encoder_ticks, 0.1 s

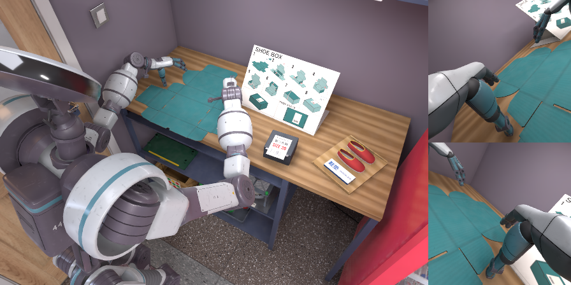R joints 58 10 -43 76 28 -44 7, 876 106 903, 31 20 -93, 78 51 37, 119, tips 21 -13 152, 30 130 154, 6 130 154. L joints 43 24 12 76 53 -62 -43, 843 453 903, 34 -14 -93, -86 36 -37, 119, tips 21 13 152, 30 -130 153, 6 -130 154. Torso joints 524. Base. Camera -82 -587 1953, 49 42 -77, 60 -80 -6
2710,2162,1563,2916,2363,1545,2133,119,21,-13,152,30,130,154,6,130,154,2543,2317,2182,2913,2654,1341,1555,119,21,13,152,30,-130,153,6,-130,154,524,0,0,2048

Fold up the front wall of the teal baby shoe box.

2698,2162,1565,2937,2343,1542,2145,119,22,-16,151,30,130,154,6,130,155,2526,2312,2187,2940,2655,1343,1563,119,23,15,151,30,-129,153,6,-130,154,523,0,0,2048
